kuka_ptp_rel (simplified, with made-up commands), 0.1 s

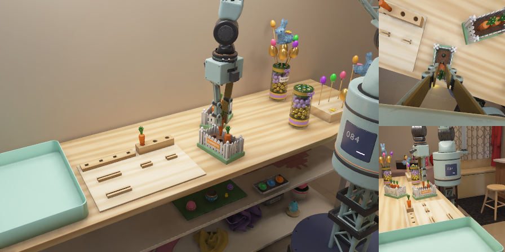R joints 38 39 131 0 9 41, 483 -350 910, 1 -1 -100, -98 -20 -1, 23. Torso joints 203. Base. Camera 1193 645 1543, -43 -76 -48, -87 50 0

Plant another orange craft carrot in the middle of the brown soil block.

PTP_REL {A1 -0.04, A2 0.07, A3 0.14, A4 -0.08, A5 -0.23, A6 0.12}
GRIP(18.2)
